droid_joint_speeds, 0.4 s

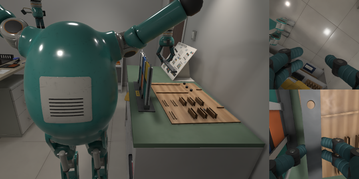R joints 62 144 -63 127 119 -74 97, 201 -509 251, 0 -6 -100, -10 -99 6, 19, tips 0 -19 144, 12 17 146, -12 17 146. L joints 148 82 -117 109 -53 90 72, 379 268 359, 0 1 -100, 89 45 0, 35, tips 0 27 145, 12 -26 147, -12 -26 147. Torso joints 479. Base. Camera -779 -149 482, 90 -16 -40, -15 -99 6

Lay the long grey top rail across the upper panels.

[0.31, -0.27, 0.51, 0.22, 0.17, -0.48, 0.69, 0.97, 0.000, 0.000, 0.000, 0.000, 0.000, 0.000, 0.000, 0.000, 0.000, 0.00, 0.00, 0.00, 0.00, 0.00, 0.00, 0.00, 0.72, 0.000, 0.000, 0.000, 0.000, 0.000, 0.000, 0.000, 0.000, 0.000, 0.001, 0.000, 0.000, 0.000]
